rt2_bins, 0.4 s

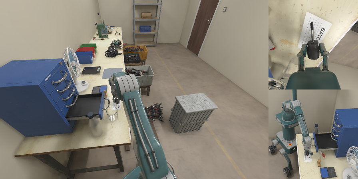R 624 -140 48, 1 1 -100, -9 -100 -1, 33. Camera 12 105 713, 63 -44 -64, -57 -82 0

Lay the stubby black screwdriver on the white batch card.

0 128 128 118 128 128 128 169
